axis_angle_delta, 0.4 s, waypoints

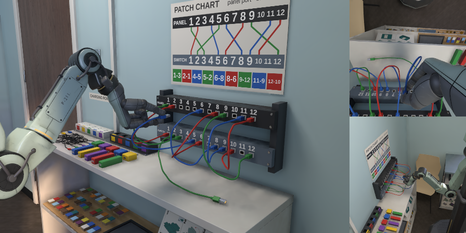R 250 516 225, 72 67 -18, -29 7 -95, 0, tips 19 42 150, 22 67 151, 8 54 76, -13 51 67. Base. Camera 698 -254 411, -45 87 -20, 89 45 0

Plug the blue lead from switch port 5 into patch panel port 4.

position: -0.3 7.9 0.1; rotation: -0.26 -0.94 -0.20 0.7; thumb: 0.2 1.6 -0.4; index: 0.2 -1.5 -0.5; middle: 0.0 0.0 0.1; ring: 0.0 0.0 0.0
